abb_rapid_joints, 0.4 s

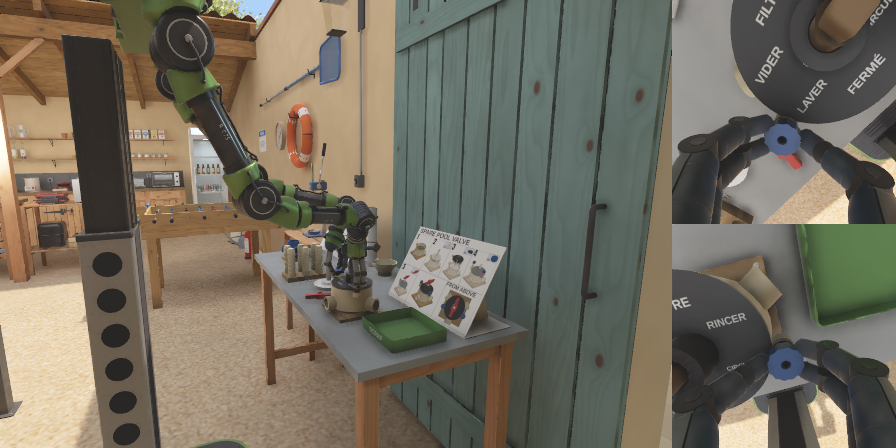R joints -10 19 65 34 -74 102, 576 -86 930, -1 -9 -100, -15 -98 9, 21, tips 0 -20 144, 12 18 146, -12 18 146. L joints -13 31 46 22 -103 42, 575 74 931, 8 6 -100, -87 -48 -10, 21, tips 0 20 145, 12 -18 146, -12 -18 146. Torso joints 836. Base. Camera 50 -1155 1329, 39 91 -17, 92 -39 -1
T_ROB_R: MoveAbsJ [-10.1,18.6,65.1,34.0,-73.9,101.8], vmax, fine, tool0;
T_ROB_R: g_MoveTo 20.7;
T_ROB_R: Set_thumb [0.0,-19.8,144.3];
T_ROB_R: Set_index [11.5,17.9,146.3];
T_ROB_R: Set_middle [-11.5,18.1,145.9];
T_ROB_L: MoveAbsJ [-13.1,30.8,46.2,22.4,-103.0,42.2], vmax, fine, tool0;
T_ROB_L: g_MoveTo 20.7;
T_ROB_L: Set_thumb [0.0,20.0,145.1];
T_ROB_L: Set_index [11.5,-18.1,146.1];
T_ROB_L: Set_middle [-11.5,-17.5,146.1];
Set_torso [836.4];
Set_base [0.0,0.0,0.0];

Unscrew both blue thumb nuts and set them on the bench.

T_ROB_R: MoveAbsJ [-10.1,24.6,56.1,33.1,-91.4,71.9], vmax, fine, tool0;
T_ROB_R: g_MoveTo 6.2;
T_ROB_R: Set_thumb [0.0,-0.6,136.4];
T_ROB_R: Set_index [11.5,1.9,140.9];
T_ROB_R: Set_middle [-11.5,3.5,140.7];
T_ROB_L: MoveAbsJ [-11.2,20.2,63.1,34.5,-76.0,98.7], vmax, fine, tool0;
T_ROB_L: g_MoveTo 5.8;
T_ROB_L: Set_thumb [0.0,-2.0,136.1];
T_ROB_L: Set_index [11.5,-2.5,140.2];
T_ROB_L: Set_middle [-11.5,-1.9,140.1];
Set_base [0.1,0.0,0.0];
